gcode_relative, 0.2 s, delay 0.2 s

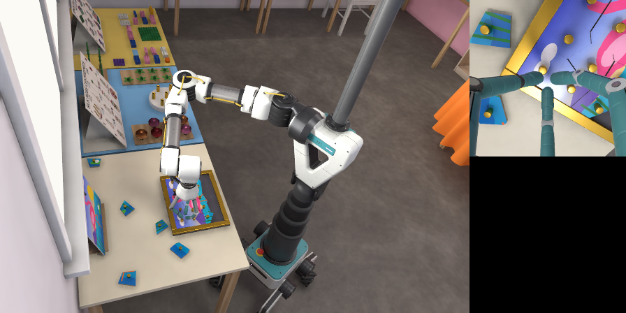R 438 -274 63, 0 0 -100, -91 42 0, 10, tips 0 -13 199, 9 5 199, -10 5 199. Base. Camera 1061 311 1328, -58 -39 -72, -67 72 16

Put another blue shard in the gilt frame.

G91 G1 X28.5 Y-17.0 Z-7.8 A0.0 B0.0 C0.0 S21.2
